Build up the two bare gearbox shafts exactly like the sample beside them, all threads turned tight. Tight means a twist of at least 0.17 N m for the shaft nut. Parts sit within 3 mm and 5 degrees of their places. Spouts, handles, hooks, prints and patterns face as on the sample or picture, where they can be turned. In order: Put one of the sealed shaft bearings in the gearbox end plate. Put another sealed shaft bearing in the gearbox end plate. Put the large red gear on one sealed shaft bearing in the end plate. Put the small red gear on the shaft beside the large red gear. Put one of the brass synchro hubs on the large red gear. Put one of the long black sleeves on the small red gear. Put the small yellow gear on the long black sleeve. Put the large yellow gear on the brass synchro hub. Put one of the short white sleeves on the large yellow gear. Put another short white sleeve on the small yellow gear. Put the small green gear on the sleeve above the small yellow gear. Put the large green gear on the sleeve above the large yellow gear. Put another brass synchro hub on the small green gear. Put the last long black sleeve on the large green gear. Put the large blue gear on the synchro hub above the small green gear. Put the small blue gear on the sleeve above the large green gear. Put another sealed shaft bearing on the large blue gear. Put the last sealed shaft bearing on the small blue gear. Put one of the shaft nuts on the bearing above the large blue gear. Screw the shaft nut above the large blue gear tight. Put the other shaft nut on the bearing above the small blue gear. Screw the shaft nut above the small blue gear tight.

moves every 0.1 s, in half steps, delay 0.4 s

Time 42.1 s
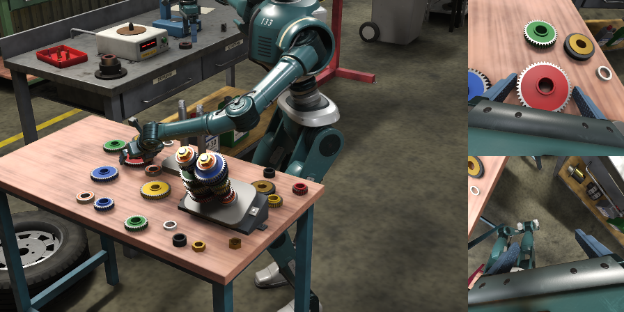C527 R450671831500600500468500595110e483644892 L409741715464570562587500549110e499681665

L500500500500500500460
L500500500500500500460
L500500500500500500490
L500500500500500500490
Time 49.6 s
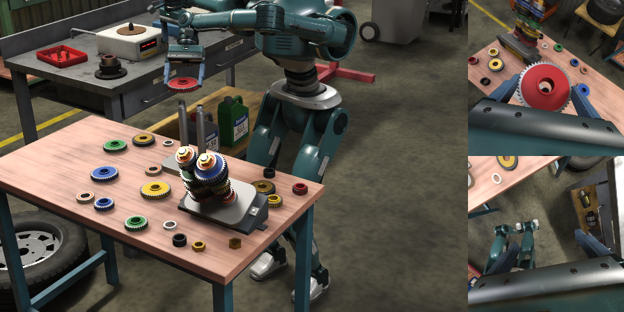C527 R437671812500600500432500573110e443644881 L453673703491569428401500512097e520622702

L498504501
L500500503
hold
hold
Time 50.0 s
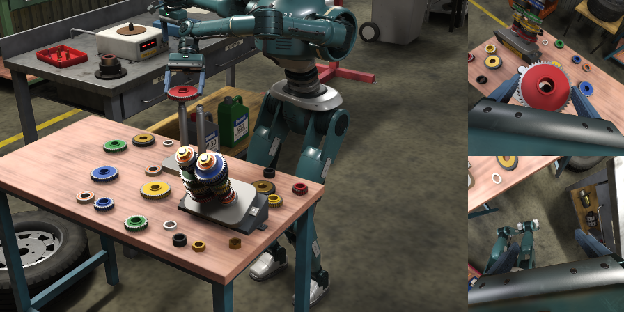C527 R437671812500600500432500573110e443644881 L453679703491570429401500513097e519625702

L501494502
hold
hold
hold
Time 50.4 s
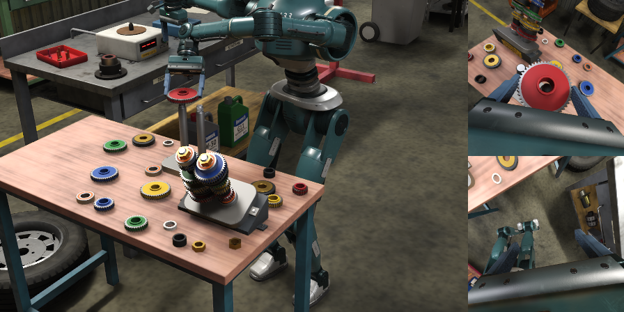C527 R437671812500600500432500573110e443644881 L452680703491570429401500513097e519626702

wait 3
L497500500
L493508498
L494518499
L498524501
L503526503
L503528503
L503536503
L504552502
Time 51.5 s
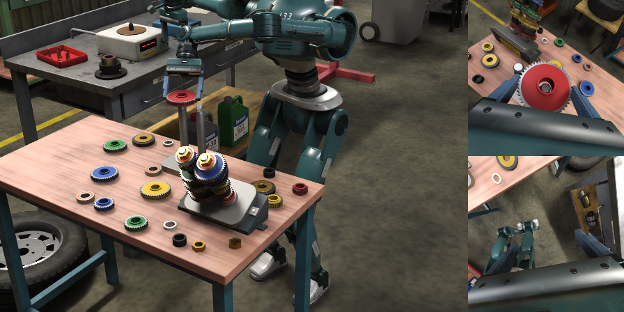C527 R437671812500600500432500573110e443644881 L451684703491570429401500513097e517628702

L504564502
L504576502
L504582502
L504584502
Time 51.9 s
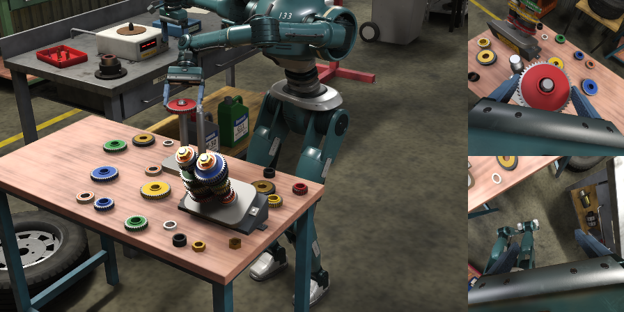C527 R437671812500600500432500573110e443644881 L451692703490569429401499513097e516633702

L505582503
L507580502
L507566502
L507550502
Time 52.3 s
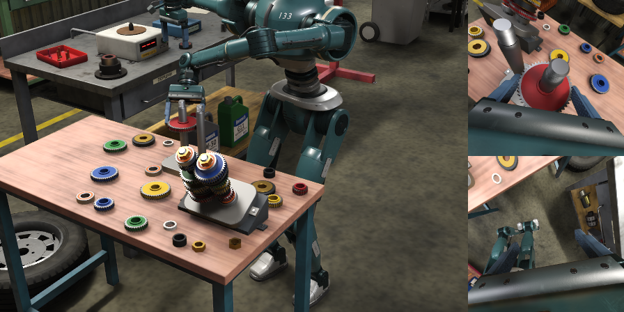C527 R437671812500600500432500573110e443644881 L451709703490569428401500513097e514644703

L505530503
L507518502
hold
hold
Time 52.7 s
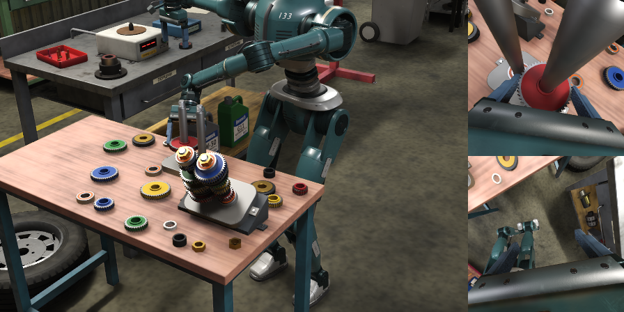C527 R437671812500600500432500573110e443644881 L451726703490569429401499514097e512653706

hold
L507504502502498499510
L507500502502498499509
L503496500
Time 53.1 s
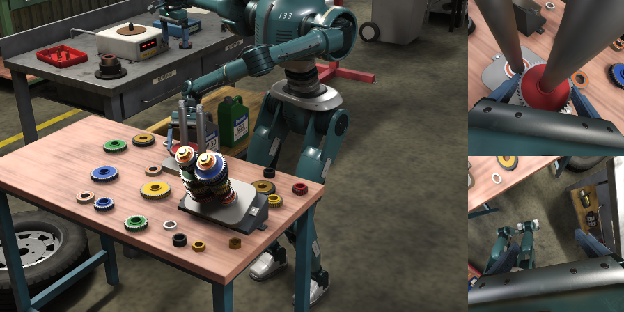C527 R437671812500600500432500573110e443644881 L451728703490569428401499513097e512655707

L501496502
L502490512
L505478525
L513458541
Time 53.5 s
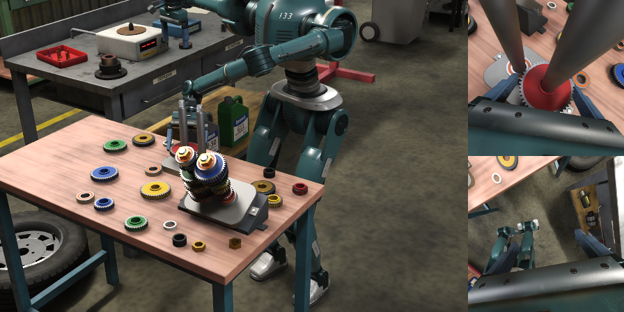C527 R438671812500600500432500573110e443644881 L451728703491569429401499513106e512655706

L526444554500498500500e495460504
L553444547500492500500e502458493
L581454530499486498500e517464476
L598468510500484497500
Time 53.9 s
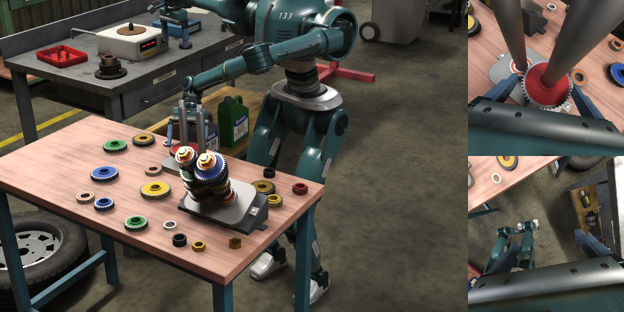C527 R438671812500600500432500573110e443644881 L452725707491569429401500512106e512653707

L605480500502484499460e528474462
L605484487500482500460e531468462
L605492477499480498460e530460468
L601500462500482497464e538470461
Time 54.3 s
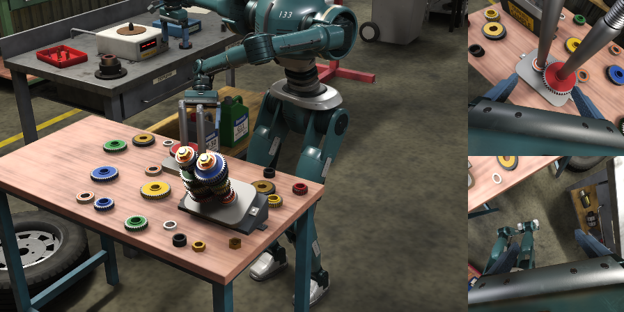C527 R438671812500600500432500573110e443644882 L468713715496569428400500505106e514644702

L596508450500482497500e549486450
L589516438502482499500e557498446
L580522433500484500500
L574526430500486500500e572512442
